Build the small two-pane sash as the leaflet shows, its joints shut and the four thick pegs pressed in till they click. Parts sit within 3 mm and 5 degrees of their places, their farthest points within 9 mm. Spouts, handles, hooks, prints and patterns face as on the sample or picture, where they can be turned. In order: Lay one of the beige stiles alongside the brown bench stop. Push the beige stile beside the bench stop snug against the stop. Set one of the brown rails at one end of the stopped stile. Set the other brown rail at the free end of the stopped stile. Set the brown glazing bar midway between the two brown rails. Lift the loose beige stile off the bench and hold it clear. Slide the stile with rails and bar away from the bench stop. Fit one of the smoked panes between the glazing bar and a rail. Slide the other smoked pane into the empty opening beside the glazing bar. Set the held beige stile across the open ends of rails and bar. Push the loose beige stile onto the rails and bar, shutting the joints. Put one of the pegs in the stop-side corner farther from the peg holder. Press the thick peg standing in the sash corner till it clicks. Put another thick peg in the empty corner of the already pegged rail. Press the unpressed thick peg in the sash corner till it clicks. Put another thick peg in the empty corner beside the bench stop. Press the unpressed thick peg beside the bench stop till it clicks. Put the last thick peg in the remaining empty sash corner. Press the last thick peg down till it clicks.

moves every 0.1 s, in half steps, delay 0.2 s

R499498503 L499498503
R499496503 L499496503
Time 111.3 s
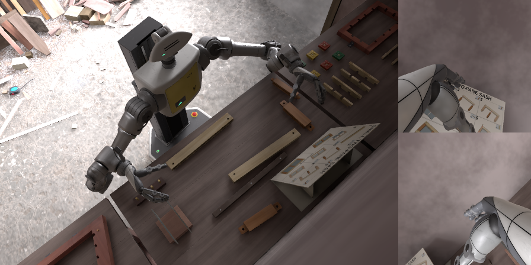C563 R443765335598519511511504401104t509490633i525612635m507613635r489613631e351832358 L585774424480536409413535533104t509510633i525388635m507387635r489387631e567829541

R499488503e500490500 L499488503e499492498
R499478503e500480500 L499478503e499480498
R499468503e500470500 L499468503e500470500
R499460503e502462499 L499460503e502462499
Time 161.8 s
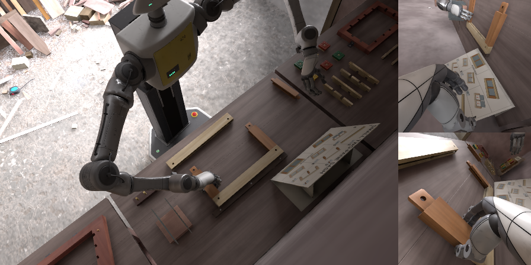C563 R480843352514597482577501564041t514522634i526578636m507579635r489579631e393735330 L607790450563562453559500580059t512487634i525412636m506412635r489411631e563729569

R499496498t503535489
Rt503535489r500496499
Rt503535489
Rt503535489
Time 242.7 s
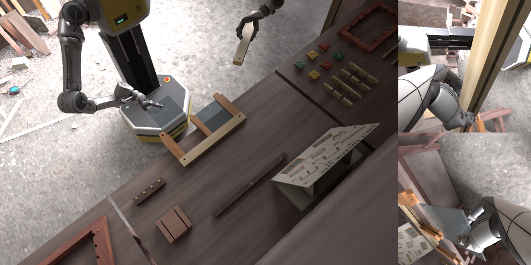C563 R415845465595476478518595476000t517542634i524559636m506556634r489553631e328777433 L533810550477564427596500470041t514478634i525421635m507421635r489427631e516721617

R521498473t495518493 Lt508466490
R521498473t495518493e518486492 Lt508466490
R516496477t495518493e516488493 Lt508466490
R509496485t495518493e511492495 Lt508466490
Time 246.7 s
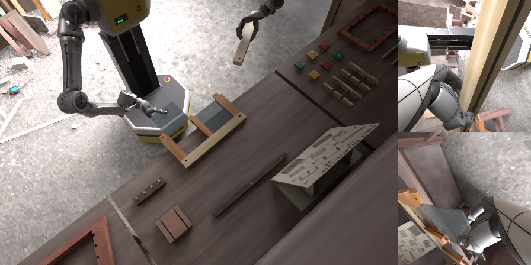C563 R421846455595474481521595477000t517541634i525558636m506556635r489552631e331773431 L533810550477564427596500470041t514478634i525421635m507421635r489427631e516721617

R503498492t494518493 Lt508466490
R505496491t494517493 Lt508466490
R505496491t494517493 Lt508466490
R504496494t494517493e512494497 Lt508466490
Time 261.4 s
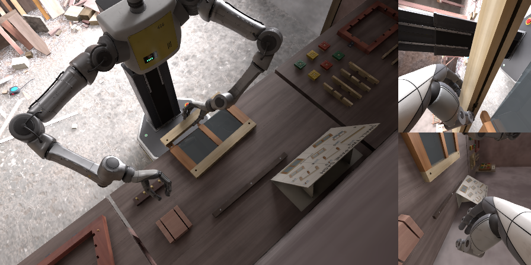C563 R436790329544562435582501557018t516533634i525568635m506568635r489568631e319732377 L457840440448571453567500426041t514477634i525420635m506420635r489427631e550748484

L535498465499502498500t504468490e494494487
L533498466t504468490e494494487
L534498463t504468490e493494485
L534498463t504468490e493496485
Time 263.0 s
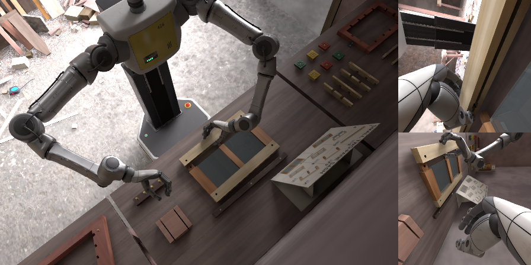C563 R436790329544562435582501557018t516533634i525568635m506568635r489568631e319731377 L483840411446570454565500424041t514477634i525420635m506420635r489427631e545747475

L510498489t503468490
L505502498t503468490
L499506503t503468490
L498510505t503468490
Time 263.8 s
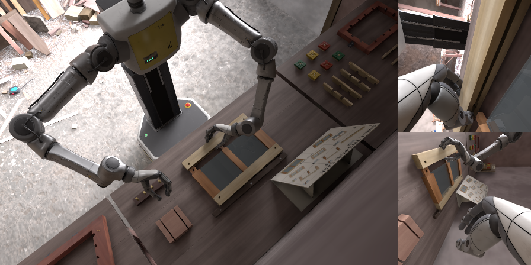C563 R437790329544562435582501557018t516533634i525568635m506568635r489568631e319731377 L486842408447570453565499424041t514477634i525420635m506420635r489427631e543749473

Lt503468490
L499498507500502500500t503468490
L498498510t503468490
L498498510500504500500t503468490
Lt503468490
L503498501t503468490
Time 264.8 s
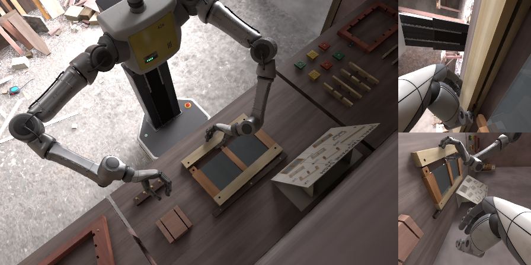C563 R437790329544562435582501557018t516533634i525568635m506568635r489568631e319731377 L486843409445570455564499423041t514477634i525420635m506420635r489427631e543749473

L500496496500498500500t502468490
L505496496500496500500t502468490
L507498497t502468490
L506498499t502468490
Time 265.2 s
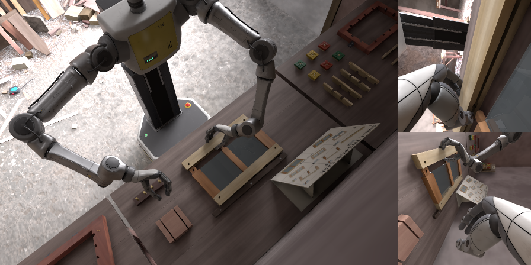C563 R437790329544562435582501557018t516533634i525568635m506568635r489568631e319731377 L486843407446570454564500423041t514477634i525420635m506420635r489427631e542750473

Lt502468490
Lt502468490m500514496
Lt502468490
Lt502468490
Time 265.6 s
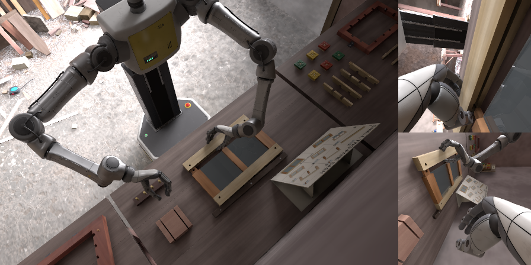C563 R437790329544562435582501557018t516533634i525568635m506568635r489568631e319731377 L487843406446570454565500424042t514478634i525420636m506419636r489427631e542750473

Lt501483497i499511498m500507499
Lt500499500i500501500m499500500
Lt500501500i500499500m500499500r500499500
hold
Lt500500499i500499500m500499500r500498500
Lt500501500r500498500
Lt499504500i500496500m500495500r500494500
Lt499507500i500494500m500494500r500490500
Lt499505500i500496500m500496500r500490500
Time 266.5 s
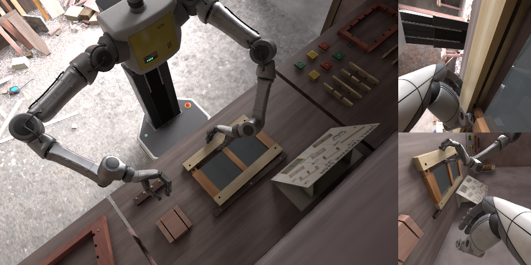C563 R437790329544562435582501557018t516533634i525568635m506568635r489568631e319731377 L487843406446570454565500424047t514480634i525417636m506417636r489425631e542750473

Lt500502500i500499500m500499500
R501502508t500498500i500502500m500503500r500502500 L499492503t500499500i500502500m500502500
R502508519 L499480503e501484493
R505520540t499496500i500504500m500504500r500504500 L502462504500498500500
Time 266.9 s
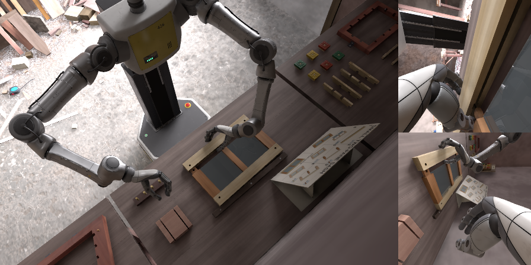C563 R437790329544562435582501557019t516533634i525568635m506568635r489569631e319731377 L487842406446570454565500424056t513485634i525413636m506412636r489415631e542750473

R506532563t499496500i500504500m500504500r500504500 L502446505
R511542583 L505446511498492501500r500502500
R511552594503500501500r500502500 L508458523498482501500t500494499i500504499m500502499
R511554598 L513476534498472501500t500499500i500502500m500502500r500501500
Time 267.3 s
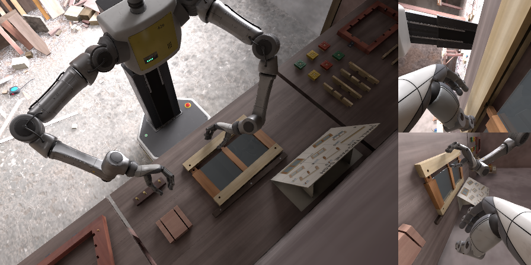C563 R438796338544562435582501557028t515529634i525573635m506573635r489573631e318733377 L487834407447571453566499425054t513484634i525414636m506414636r489414631e545744473

R512556600 L518490540498466501500t501496500i500504500m500505500r500504500
R515556601 L517496543498462501500t501497500i500505500m500505500r500505500
R514556599 L517498543498462501500i500505500m500505500r500505500
R512556600503500501500e533544485 L517500543496462502500t501496500i500505500m500505500r500505500
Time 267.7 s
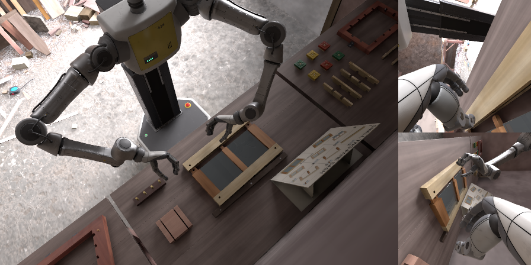C563 R440808358544562435583500557029t515528634i525573635m506574635r489574631e320736376 L491830413458570442580499440047t513481634i525418636m506418636r489418631e553739485

R511556598 L517498543496462502500i500504500m500505500r500505500
R511554598501498502500 L517498543496460502500t500497501i500504500m500505500r500504500
R511556598501498502500 L516500541498462501500t500497500
R511554587 L516500541497462499500t500499500i500501500m500501500
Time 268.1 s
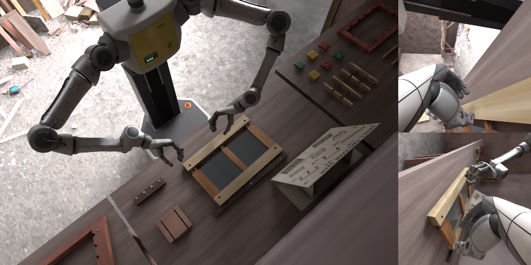C563 R443820378544563436583500556029t515528634i525573635m506574635r489574631e326746374 L495830420476569432594498465036t514476634i525424635m506424635r489424631e559741503

R513554567503500501500 L515498539496462500500t500494499i500504499m500502499
R512558541 L514498540496462502500t500499500i500501500m501500500
R511562515e524548509 L514500540496462502500t500499500i500501500
R510558498 L514500540497462499500i500498500m500499500
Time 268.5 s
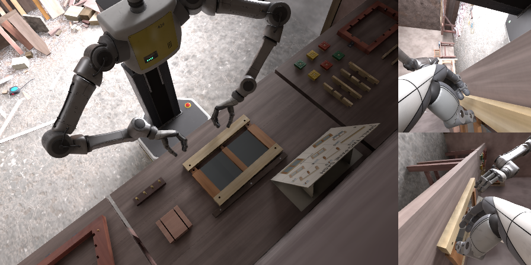C563 R445831394544564437582500557029t515528634i525573635m506574635r489574631e332761375 L499830428496568426600498492029t515473634i525428635m506427635r489426631e561747523

R507544492 L515500539497460499500i500499500
R505526496 L515498537496460500500
R499510498 L515498537496462500500
L515498537496462500500
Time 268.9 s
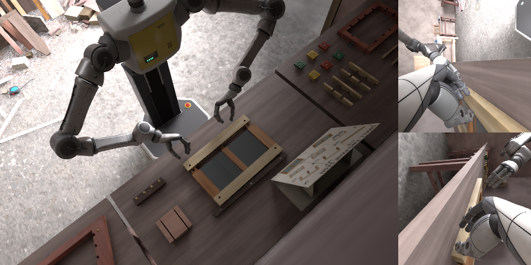C563 R447842393543564437582500557029t515528634i525573635m506574635r489574631e335770378 L503830436516567428598498520030t515473634i525427635m506426635r489426631e558757542

L515500537496462500500
L515500537497460499500
L516500535497460499500
L514504531496462500500
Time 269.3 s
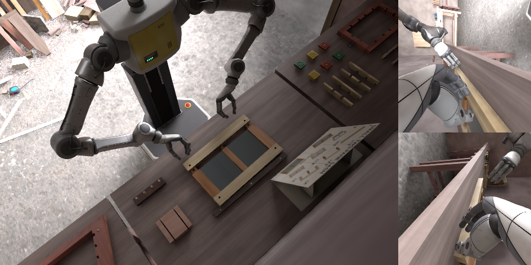C563 R447843393544564437582500557029t515528634i525573635m506574635r489574631e335771378 L508830444535566434589499546030t515473634i525426635m506426635r489426631e550768560

L514516527496466500500
L513532514497476499500
L513548501499486498500
L512550492499494498500
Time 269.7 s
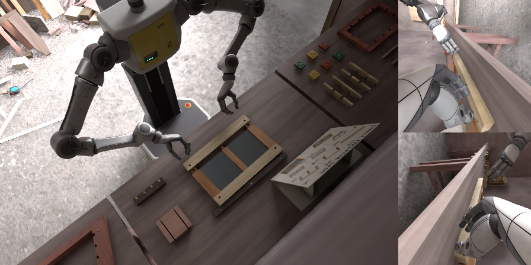C563 R447843393544564437582500557029t515528634i525573635m506574635r489574631e335771378 L512832450551565444574500567030t515473634i525426635m506426635r489426631e539778571

L507542492
L502526495
L500512500
hold
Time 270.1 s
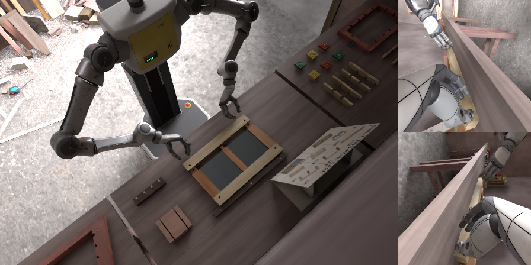C563 R447843393543564437582500557029t515528634i525573635m506574635r489574631e335771378 L514842449554564446571500570030t515473634i525426635m506426635r489426631e533786572

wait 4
R500498500
hold
hold
hold
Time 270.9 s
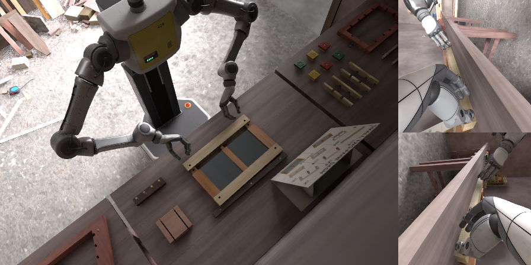C563 R447843393543564437582500557029t515528634i525573635m506574635r489574631e335771378 L514843449554564446571500570030t515473634i525426635m506426635r489426631e532787572

R503500497 L503498497
R508500494 L508498494
R513500490 L513500490
R515498489 L517500488
R515498489 L516500486
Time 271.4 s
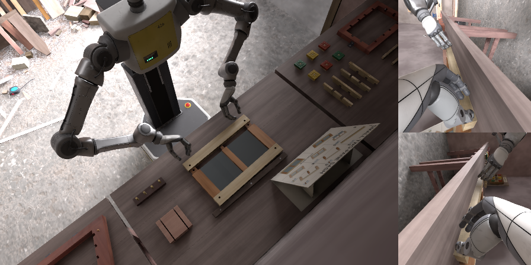C563 R448843392543564437582500557029t515528634i525573635m506574635r489574631e336771378 L515843448554564446571500570030t515473634i525426635m506426635r489426631e532787571

R515498489 L516500486
R514500487 L516500486m500499501
R514500483m500501501 L518498485m500497502
R512500488 L514498487
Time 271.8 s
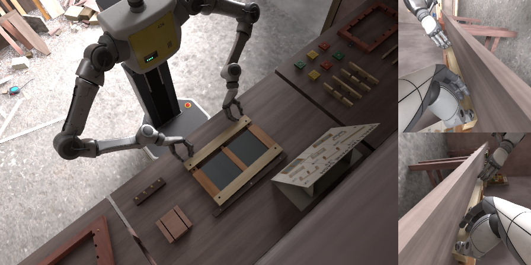C563 R451843390544565437582500557029t515528634i525573635m507573634r489574631e338771377 L518843446554564446571500570029t515473634i525426635m506428634r489426631e534786569

R509498491m500501501 L514498492500498500500m500497502
L508500494
Lm500499501
hold
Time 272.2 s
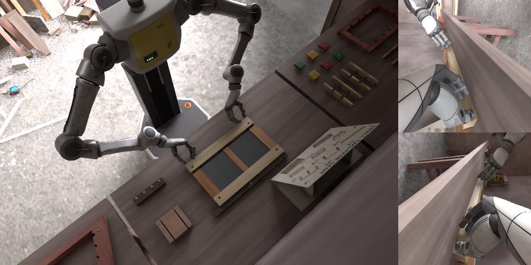C563 R454843388544565437582500557029t515528634i525573635m507573635r489574631e340771376 L521843443554564446571500570030t515473634i525426635m507426635r489426631e536786567

Lm499499501
R501498502
R502498499 L504498498
R505498498 L506498495
R506498495 L510498493
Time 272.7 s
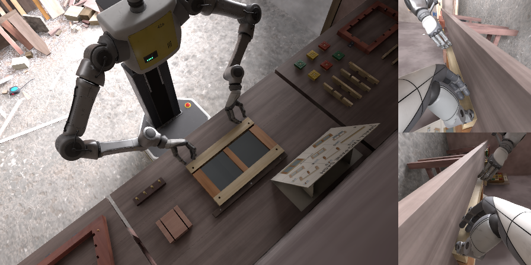C563 R454843387543564437582500557030t515528634i525573635m506574636r489574631e340771376 L521843443554565446571500570030t515473634i525426635m507426635r489426631e536786567

R507496492 L510498493
R507496492 L509498491
R507498492 L507498492
R507498490 L507498492
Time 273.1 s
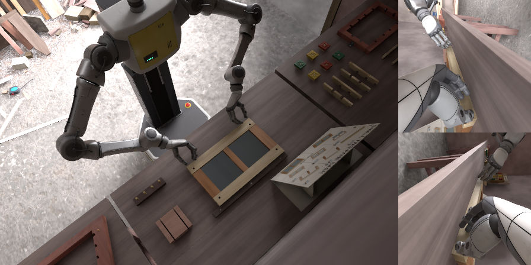C563 R456843386544564437582500557029t515528634i525573635m507574635r489574631e341771375 L523843442554565446571500570030t515473634i525426635m506426636r489426631e536785566

R506498489 L509498491
hold
L509500491
hold
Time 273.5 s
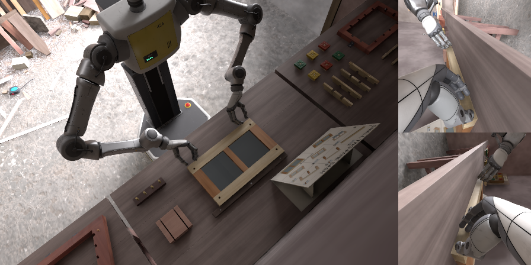C563 R456843386544565438582500558029t515528634i525573635m507573635r489574631e342771375 L523843441553565445572500570030t515473634i525427635m507427635r489426631e537785565

Rm498502501 Lm498497502
R503500492 L508498494
R496498500 L502498499m498496503
R487494510m498502502e493494499 L494496507
R480484518 L485492516
R476472524m500499500 L476484524m499496502
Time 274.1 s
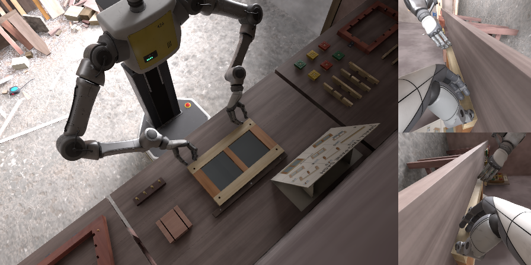C563 R456843386544564437582500557030t515528634i525573635m506574635r489574631e342771375 L523843441553565446572500570030t515473634i525427635m506427635r489426631e537785565

R480450520m501499499 L476472524m501500499
R489434514 L483458516m501502498
R496442506 L493448508
R499460503m501500500 L497444503
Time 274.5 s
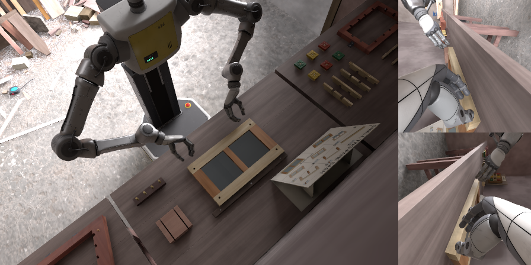C563 R452835389544564437582500557030t515528634i525573635m506574635r489574631e339767374 L519839445554564446571500570031t515473634i525427635m506424637r489426631e536784568

R498478501 L497454503
L495468504
L497484503
hold
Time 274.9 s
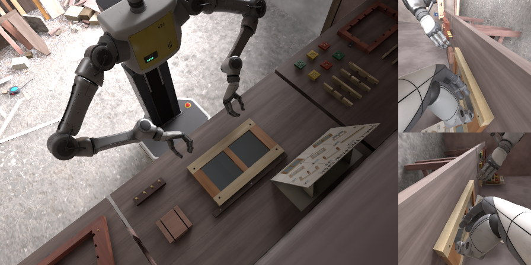C563 R452828390543565437582500557030t515528634i525573635m507574635r489574631e338761372 L519829446554565446571500570030t515473634i525427635m506426635r489426631e541778568

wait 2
L498498501
hold
L497498499
hold
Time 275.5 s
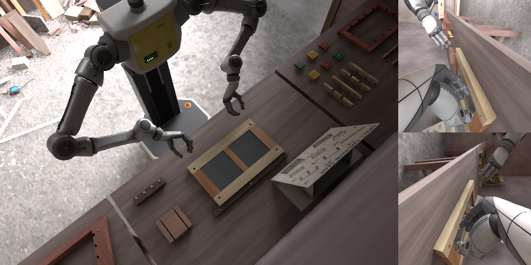C563 R452828390543564437582500557030t515528634i525573635m507574635r489574631e338761372 L519828446554565446571500570030t515473634i525427635m506426635r489426631e541777568

L498498501
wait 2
Rt500499500i500502501m500499500
Rt498491502i498512503m499492496r500494497
Rt496478502i496525502m499477476r500477484
Rt495470500i495528500m499475458r500471465
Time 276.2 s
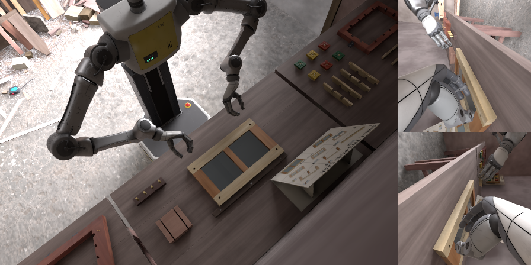C563 R452828390543564437582500557030t515528634i525574635m507574635r489574631e338761372 L518828446554565446571500570030t515473634i525427635m506426635r489426631e541777568

Rt496473498i495525497m499484455r500476450
Rt497482497i495517497r501490462
Ri496508498m501499487r501499480
Rm501500495r501500493
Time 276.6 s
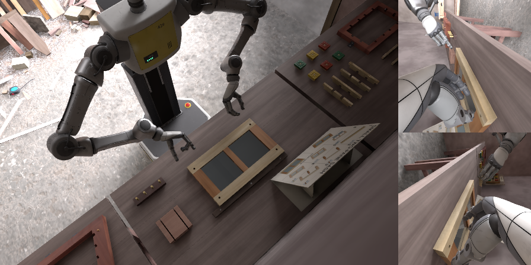C563 R452828390543564437582500557061t510499635i521605637m505547594r488543595e338761372 L518828446554565446571500570030t515473634i525427635m506426635r489426631e541777568

Rr500501495
R495498498500502500500t500502501i499498501r500501496 L504496500
R489496490500504500500 L514492496500502500500
R475496478500510500500t501505500i500495501e482486504 L531488490500506500500
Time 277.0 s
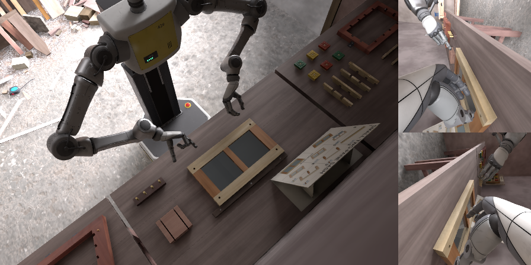C563 R452828390543564437582500557073t509490633i517612634m507547581r489542573e338761372 L518828446554565446571500570030t515473634i525427635m506426635r489426631e541777568

R460496461499518498500t500505501i500492502m500500499e469482510 L552482483502510499500
R446494448501524497500t500499500i500498500m499500500e455476516 L572476479503514501500
R436494437501528497500t500501500i500498500e447472519 L585470475503516503500
R429494429501532497500t501503499i500497499e448470521 L592466471503516503500
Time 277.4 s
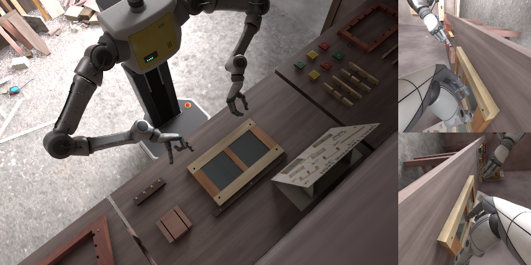C563 R447828385539564434586500551067t509494634i516606636m507547580r489543571e334759373 L525826443552565444574500568030t515473634i525426635m506426635r489426631e545771567

R428494427499532498500t501504500i500499500e452468520 L594466471503516501500
R432492432499530498500t500504501i500493501m501500499e459466516 L593466469503518501500
R438494440499526498500t500501500i500499500m501500500e469470514 L596466470503518503500
R453500455499522498500t501503500i500497500e480482509 L596464470503516503500
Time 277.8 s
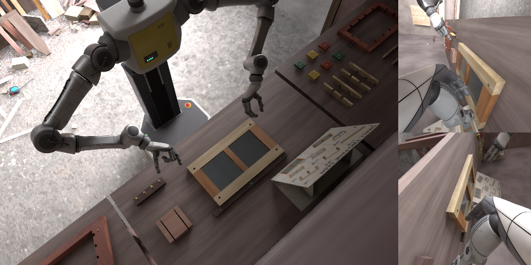C563 R433827370525565428595498531061t510498634i516603635m506547580r489543571e323752377 L543820437544567440581499558030t515473634i525426635m506426635r489426631e555752560

R469508470499514498500t501506499i500499499 L596464470503516501500
R482516484499508498500t502509500i500494500 L592466471503516501500
R491524495t502510500i500492500 L594466471505516502500
R498520501t502510500i500490500 L588468471505516502500
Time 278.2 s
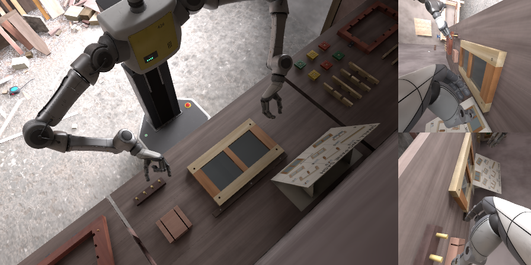C563 R422827360515564425599496517055t511502634i516599636m507547580r489543571e318748380 L562813431535568436588500548030t515473634i525426635m506426635r489426631e561734549

Rt502510500i500489500 L580470473503514501500
Rt502509500i500489500 L561478479503512501500
Rt502509500i500489500 L541484488502508499500
Rt501508500i500489500 L522490495
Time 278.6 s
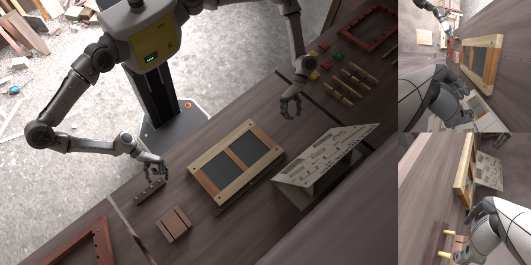C563 R421831359514564425599496515037t513514634i516588636m507547580r489543571e318751380 L581807425526570434593500537030t515473634i525426635m506426635r489426631e563727535

Rt501507500i500489500 L506494499500500500500
Rt501508500i500494500 L498498501
Rt502509500i500494500
Rt500503499i500494498
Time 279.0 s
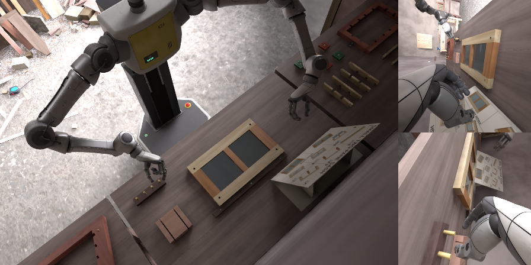C563 R421831359514564425599496515020t514524634i517574636m507547580r489543571e318751380 L587804423524571434594500534030t515473634i525427635m506426635r489426631e564727530

Rt500499500i500498500
R499500503t500501500i500499500
R499506503i500499500
R499512503t501510498i501491497m500500498r500501498
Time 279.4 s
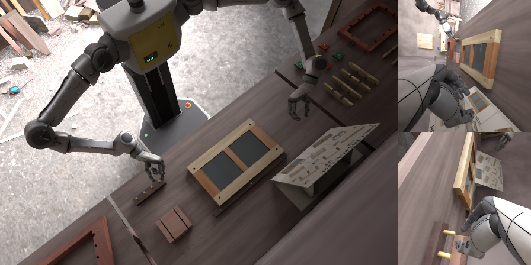C563 R421831359514564425599496515011t515530634i517567635m507547580r489543571e318751380 L587805423524571434594500534030t515473634i525427635m506426635r489426631e564727530

R501520502t500501500i499500500m499500500r500501500
R500524500t500501500i500499500
R498522501t500504499i501496499m500500499r500500499
R498516501t500499500i500502500m500500501r500499501
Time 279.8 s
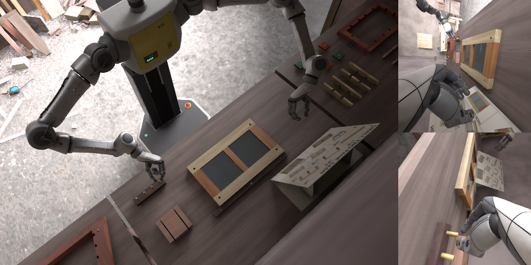C563 R422833359514564425599496515003t516536633i517563634m507547579r489544570e318753381 L587805423524571434594500534030t515473634i525427635m506426635r489426631e564727530

R499508503t500498501i499504501m500500501
hold
Ri499503501
Rt500501500i500500501
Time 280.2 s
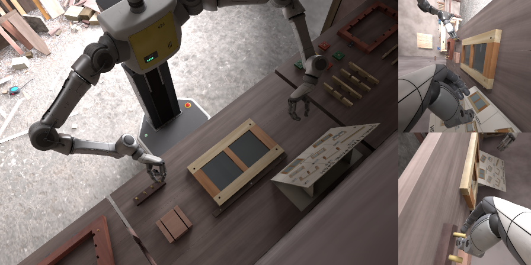C563 R422837359514564425599496515006t516534633i517565635m507547580r489543571e319756381 L587805423524571434594500534030t515473634i525427635m506426635r489426631e564727530

Rt501505500i501496500
Rt501506500i501494500
Ri501494500
Rt501504500i500495500
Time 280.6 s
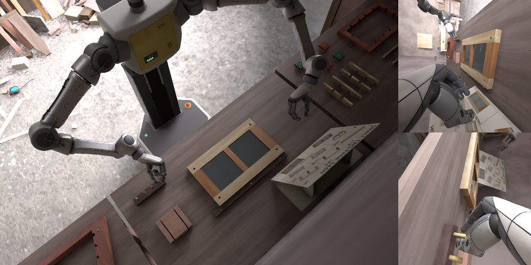C563 R422837359514564425599496515006t516534634i517566636m506547581r489543571e319756381 L587805423524571434594500534030t515473634i525427635m506426635r489426631e564727530

Rt501504500i500494500
Rt500503499i500495498
Rt501509497i502490496m500500497r500501498
Rt502515494i503485493r500500497
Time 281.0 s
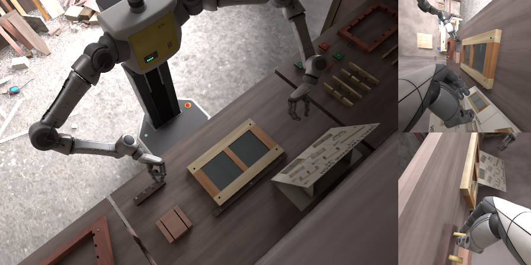C563 R422837359514564425599496515000t517539635i517561637m506547580r489543571e319756381 L587805423524571434594500534030t515473634i525427635m506426635r489426631e564727530

Rt502516494m500500496r500500497
Rt501516494i502485494m500500497r500500497
Rt501516495m500500497r500500497
Rt501515495m500500497r500500497
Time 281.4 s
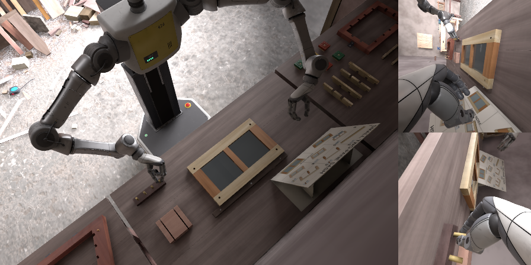C563 R422837359514564425599496515000t517540634i518560635m506547577r489543569e319756381 L587805423524571434594500534030t515473634i525427635m506426635r489426631e564727530

Rt501515495m500500497r500500497
Rt501515495m500500497r500501497
R498496501t501515495m500500497r500501497
R498488501t501515495m500500497r500501497
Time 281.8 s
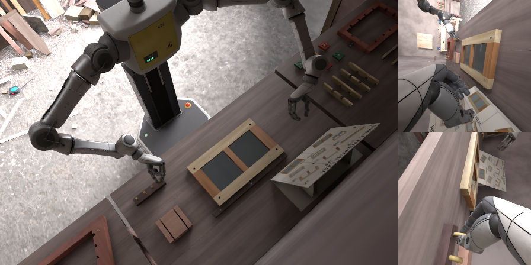C563 R422837359514564425599496515000t517540634i517560635m507548574r489543565e319756381 L587805423524571434594500534030t515473634i525427635m506426635r489426631e564727530

R498478501t501515495m500500497r500501498
R498466501t501515495m500500497
R499458503t501515495m500501498r500502499
R503450503t501515495m500501498e500464489
